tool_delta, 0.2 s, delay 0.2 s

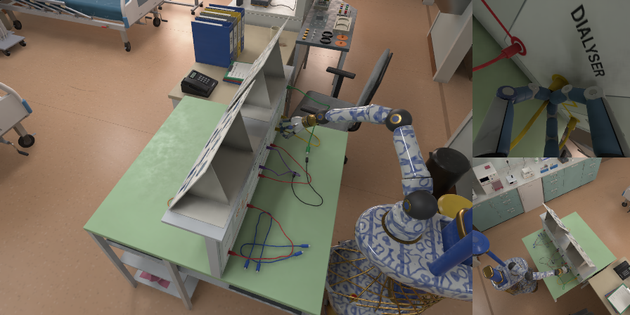R 234 1086 1145, -71 63 30, 4 -39 92, 2, tips 0 -10 132, 5 3 127, -9 7 133. Base. Camera 1185, 0 75 66, 100 0 0

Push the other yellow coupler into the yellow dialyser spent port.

R502498500500500500498t500505495i500499500m509493492 B500500500
